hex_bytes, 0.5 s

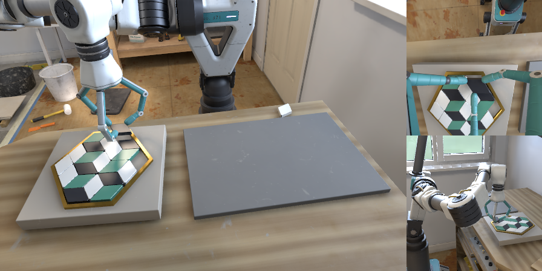R -222 420 525, 0 100 0, 90 0 -44, 36, tips 0 -23 165, 22 12 166, -22 12 166. Base. Camera 458, -3 63 77, 100 5 0

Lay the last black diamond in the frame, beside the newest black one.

7F98068AD800800800E178007F080B81A81680C7E881680B800800800
